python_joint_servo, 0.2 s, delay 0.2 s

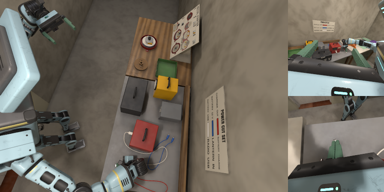R joints 79 60 -66 65 -84 109 -151, 402 -487 830, -54 27 -79, 44 90 1, 0. L joints 71 60 -6 130 -69 52 -7, 404 184 1291, 40 -91 -8, -92 -40 -6, 110. Torso joints 435. Base. Camera 459 -468 1912, 26 30 -92, 90 -43 11
right.servo_j([1.376, 1.056, -1.159, 1.138, -1.461, 1.909, -2.630])
right.gripper.move(0.000)
left.servo_j([1.241, 1.055, -0.103, 2.277, -1.197, 0.903, -0.130])
left.gripper.move(0.110)
torso.move(0.435)
base.move(0.000, 0.000, 0.000)

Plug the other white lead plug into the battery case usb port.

right.servo_j([1.388, 1.063, -1.157, 1.119, -1.466, 1.927, -2.652])
right.gripper.move(0.044)
left.servo_j([1.240, 1.055, -0.103, 2.278, -1.197, 0.902, -0.130])
